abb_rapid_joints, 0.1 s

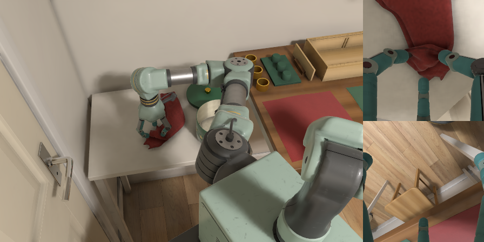R joints 89 4 -78 107 -133 127 148, 379 59 154, 0 0 -100, 0 100 0, 142, tips 0 -82 147, 71 41 147, -71 41 147. L joints 75 41 103 119 64 114 106, 36 599 34, 0 0 -100, 58 -82 0, 49, tips 0 32 147, 28 -16 146, -28 -16 147. Torso joints 292. Base. Camera -197 -73 884, 30 58 -75, 87 -50 -4
T_ROB_R: MoveAbsJ [88.8,4.4,-78.1,107.2,-132.8,127.0,147.8], vmax, fine, tool0;
T_ROB_R: g_MoveTo 142.1;
T_ROB_R: Set_thumb [0.0,-81.8,146.7];
T_ROB_R: Set_index [70.7,40.8,146.7];
T_ROB_R: Set_middle [-70.7,40.8,146.7];
T_ROB_L: MoveAbsJ [75.0,41.2,102.9,119.0,63.6,114.1,106.4], vmax, fine, tool0;
T_ROB_L: g_MoveTo 48.6;
T_ROB_L: Set_thumb [0.0,32.2,146.6];
T_ROB_L: Set_index [28.2,-16.1,146.4];
T_ROB_L: Set_middle [-28.0,-15.9,146.6];
Set_torso [291.5];
Set_base [0.0,0.0,0.0];

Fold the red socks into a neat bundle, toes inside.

T_ROB_L: MoveAbsJ [75.8,41.5,101.9,119.1,62.7,114.3,106.0], vmax, fine, tool0;
T_ROB_L: g_MoveTo 51.4;
T_ROB_L: Set_thumb [0.0,34.2,146.6];
T_ROB_L: Set_index [29.1,-17.0,146.4];
T_ROB_L: Set_middle [-29.0,-16.9,146.6];
Set_base [0.1,-0.1,0.0];
